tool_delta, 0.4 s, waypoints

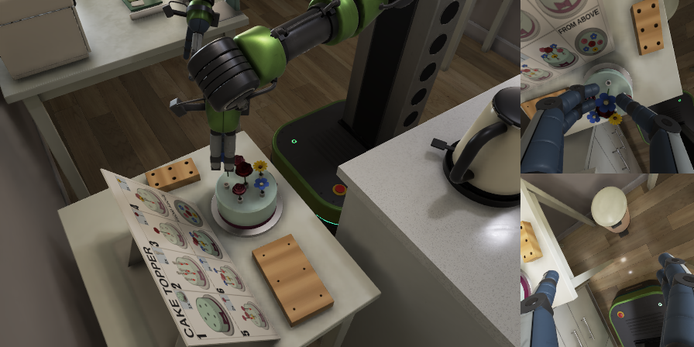R -173 623 878, -24 92 -30, -17 27 95, 126, tips 0 -75 146, 12 74 147, -12 74 147. L -70 563 516, -8 100 -3, -4 3 100, 23, tips 0 20 145, 12 -19 147, -12 -22 147. Base. Camera 730, 0 77 64, 100 0 0

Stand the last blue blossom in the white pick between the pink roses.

R500500500i500500500m500500500 L500502507499499505497t500498499i500500500m500504499 B500500500
